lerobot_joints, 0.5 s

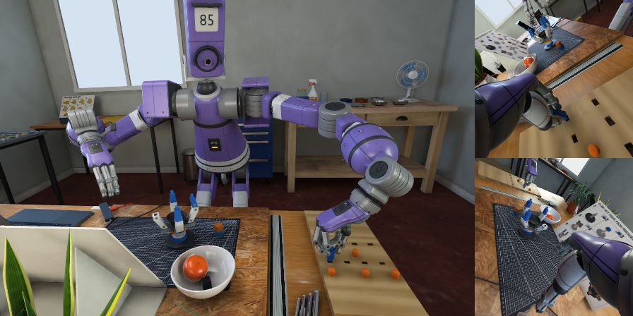R joints 41 61 6 129 81 -84 -8, 416 -258 171, 0 -1 -100, 70 71 -1, 96, tips 15 -12 123, 21 106 124, 4 106 125, -13 107 122. L joints 112 55 -98 51 134 -78 -102, 542 379 61, 0 1 -100, -4 100 1, 9, tips 14 -32 124, 24 -57 126, 7 -57 125, -10 -40 60. Torso joints 357. Base. Camera 1081 223 479, -94 -11 -32, -11 99 -4
{"right_j1.pos": 41.2, "right_j2.pos": 61.1, "right_j3.pos": 6.0, "right_j4.pos": 128.7, "right_j5.pos": 81.4, "right_j6.pos": -83.6, "right_j7.pos": -8.4, "right_grip.pos": 100, "right_thumb_x.pos": 15.1, "right_thumb_y.pos": -12.1, "right_thumb_z.pos": 123.0, "right_index_x.pos": 21.1, "right_index_y.pos": 105.7, "right_index_z.pos": 124.2, "right_middle_x.pos": 4.0, "right_middle_y.pos": 106.4, "right_middle_z.pos": 125.3, "right_ring_x.pos": -12.5, "right_ring_y.pos": 106.8, "right_ring_z.pos": 121.6, "left_j1.pos": 112.1, "left_j2.pos": 55.1, "left_j3.pos": -98.5, "left_j4.pos": 51.1, "left_j5.pos": 133.5, "left_j6.pos": -78.3, "left_j7.pos": -101.5, "left_grip.pos": 10, "left_thumb_x.pos": 14.5, "left_thumb_y.pos": -32.4, "left_thumb_z.pos": 124.5, "left_index_x.pos": 24.5, "left_index_y.pos": -56.8, "left_index_z.pos": 126.2, "left_middle_x.pos": 6.7, "left_middle_y.pos": -57.0, "left_middle_z.pos": 125.3, "left_ring_x.pos": -9.8, "left_ring_y.pos": -40.5, "left_ring_z.pos": 59.9, "t1.pos": 357.4, "forward.pos": 0.0, "left.pos": 0.0, "turn_left.pos": 0.0}

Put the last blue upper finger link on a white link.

{"right_j1.pos": 41.1, "right_j2.pos": 61.0, "right_j3.pos": 6.0, "right_j4.pos": 128.7, "right_j5.pos": 81.3, "right_j6.pos": -83.6, "right_j7.pos": -8.4, "right_grip.pos": 100, "right_thumb_x.pos": 14.9, "right_thumb_y.pos": -12.0, "right_thumb_z.pos": 123.1, "right_index_x.pos": 21.1, "right_index_y.pos": 105.6, "right_index_z.pos": 124.3, "right_middle_x.pos": 3.9, "right_middle_y.pos": 106.3, "right_middle_z.pos": 125.3, "right_ring_x.pos": -12.6, "right_ring_y.pos": 106.7, "right_ring_z.pos": 121.6, "left_j1.pos": 123.3, "left_j2.pos": 65.2, "left_j3.pos": -103.3, "left_j4.pos": 82.9, "left_j5.pos": 125.1, "left_j6.pos": -58.9, "left_j7.pos": -64.6, "left_grip.pos": 0, "left_thumb_x.pos": 17.3, "left_thumb_y.pos": -43.4, "left_thumb_z.pos": 121.4, "left_index_x.pos": 22.6, "left_index_y.pos": -50.2, "left_index_z.pos": 123.7, "left_middle_x.pos": 6.4, "left_middle_y.pos": -53.2, "left_middle_z.pos": 123.5, "left_ring_x.pos": -9.8, "left_ring_y.pos": -41.5, "left_ring_z.pos": 56.9, "t1.pos": 357.8, "forward.pos": -0.1, "left.pos": 0.0, "turn_left.pos": 0.0}
